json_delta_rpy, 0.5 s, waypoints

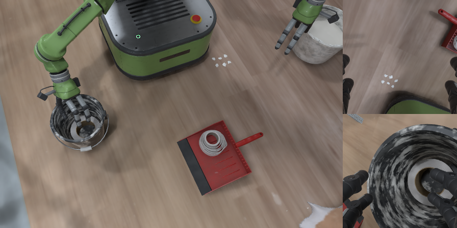R 354 -448 190, 59 -5 -80, -74 -44 -51, 80, tips 18 -49 147, 18 48 147, -18 47 147, -18 -47 147. L 435 345 373, 13 -5 -99, 41 -91 10, 126, tips 18 74 147, 18 -74 147, -18 -74 147, -18 74 147. Camera 818 -349 1101, -35 22 -91, 41 91 7

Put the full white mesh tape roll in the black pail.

{"right": {"position": {"x": -35.3, "y": 4.2, "z": 70.4}, "rotation": {"roll": -10.7, "pitch": -1.7, "yaw": 13.4}, "grip": 0.79, "thumb": {"thumb_x": 0.0, "thumb_y": -9.3, "thumb_z": -0.1}, "index": {"index_x": 0.0, "index_y": 10.4, "index_z": -0.3}, "middle": {"middle_x": 0.0, "middle_y": 10.2, "middle_z": -0.2}, "ring": {"ring_x": 0.0, "ring_y": -10.0, "ring_z": -0.1}}, "left": {"position": {"x": 0.0, "y": 0.1, "z": -0.1}, "rotation": {"roll": 0.0, "pitch": -0.1, "yaw": 0.0}}}
